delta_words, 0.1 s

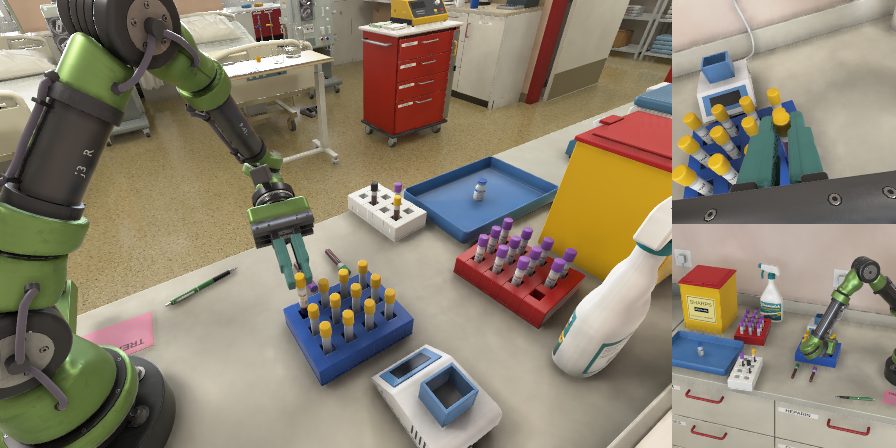R -75 367 357, 31 40 -86, -94 0 -34, 14. Camera 477, -3 61 79, 100 5 0

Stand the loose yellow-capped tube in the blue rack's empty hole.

R down 16 tipaway 0 close 3
